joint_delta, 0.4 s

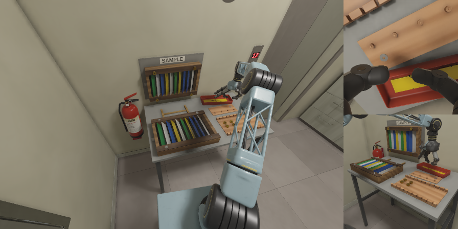R joints 35 58 11 53 -9 70 -93, 831 -447 119, 0 0 -100, 38 92 0, 31, tips 0 -28 158, 30 125 157, 0 26 160, -30 124 157. Torso joints 487. Base. Camera 21 191 795, 71 -10 -70, -15 -99 0

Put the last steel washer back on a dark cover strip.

R524575534407463520282501t500500500i500499501m500500500r500499501 B500500500
